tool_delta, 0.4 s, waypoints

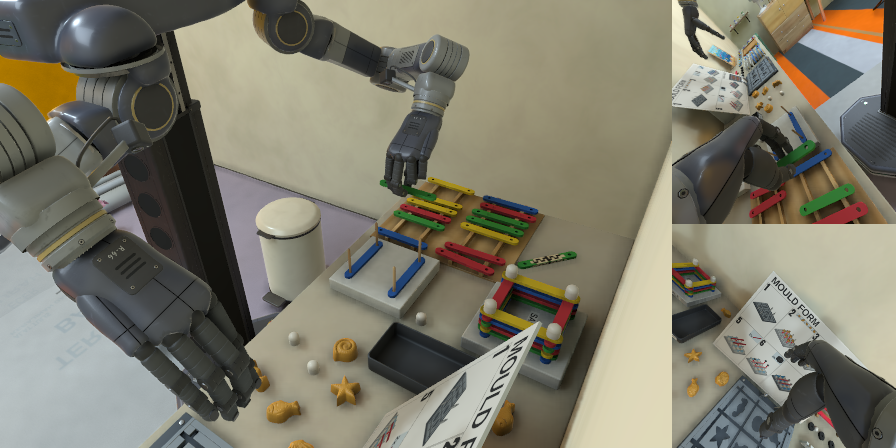R -153 344 280, 0 100 0, 90 0 -43, 96, tips 15 -12 123, 21 106 124, 4 106 125, -13 107 122, -28 104 102. L 95 483 786, 0 100 0, 59 0 81, 14, tips 15 -33 125, 24 -62 125, 6 -61 125, -10 -40 65, -21 -39 58. Base. Camera 1397, -4 58 81, 100 7 0

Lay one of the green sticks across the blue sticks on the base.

R499500501 L477339504500500500497t500498500i500501500m500501500r500500500l500500500 B500500500
